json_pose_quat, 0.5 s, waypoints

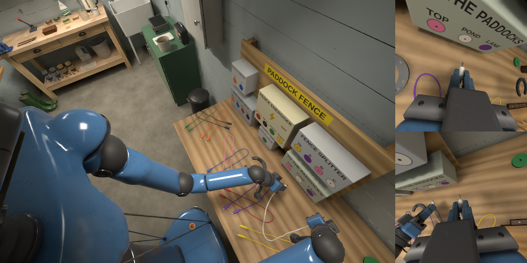R 627 -184 199, 49 19 -85, 0 -98 -21, 11. L 637 -2 83, 55 -31 -77, -1 -93 36, 11. Base. Camera 277 -117 1024, 12 55 -83, 89 -42 -15
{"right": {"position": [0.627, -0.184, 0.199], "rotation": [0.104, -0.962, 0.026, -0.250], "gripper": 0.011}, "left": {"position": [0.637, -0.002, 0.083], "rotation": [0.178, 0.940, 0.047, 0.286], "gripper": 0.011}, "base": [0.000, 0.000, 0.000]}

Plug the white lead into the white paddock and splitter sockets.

{"right": {"position": [0.642, -0.191, 0.197], "rotation": [0.086, -0.965, 0.026, -0.247], "gripper": 0.000}, "left": {"position": [0.653, -0.005, 0.075], "rotation": [0.169, 0.938, 0.046, 0.299], "gripper": 0.000}}
